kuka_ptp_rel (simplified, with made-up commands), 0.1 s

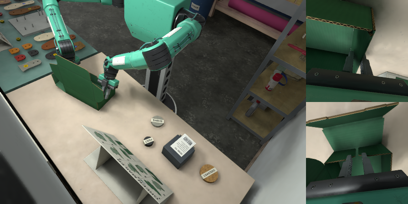R joints 91 51 -113 112 81 -69 -32, 515 -255 79, 1 0 -100, -100 -8 -1, 25. L joints 98 5 -128 111 57 -63 124, 504 -15 58, 43 2 -90, -8 100 -2, 17. Torso joints 666. Base. Camera 1065 580 987, -58 -29 -76, -55 83 11

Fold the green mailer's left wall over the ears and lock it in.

R: PTP_REL {A1 0.11, A2 0.03, A3 0.05, A4 0.01, A5 0.14, A6 -0.10, A7 -0.08}
R: GRIP(25.8)
L: PTP_REL {A1 -0.78, A2 0.25, A3 0.39, A4 0.39, A5 -1.84, A6 -1.57, A7 0.87}
L: GRIP(9.0)
SET_torso({t1 -1.4})
